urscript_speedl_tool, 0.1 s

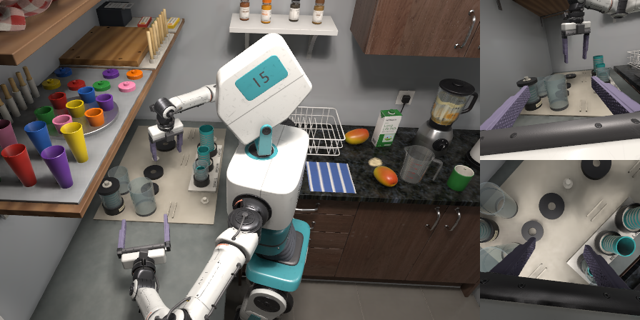R -297 908 1136, -12 97 20, 84 -1 54, 100. L -313 917 770, -19 0 98, 98 0 19, 128. Base. Camera 1105, 1 64 77, 100 -1 0

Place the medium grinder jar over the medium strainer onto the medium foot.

speedl(in_tool([0.041, -0.078, 0.019, 0.19, 0.19, -0.65]), a=5) # right
rq_move(57) # right
speedl(in_tool([0.000, 0.000, 0.000, 0.00, 0.00, 0.00]), a=5) # left
rq_move(0) # left
set_base([0.000, 0.000, 0.00])
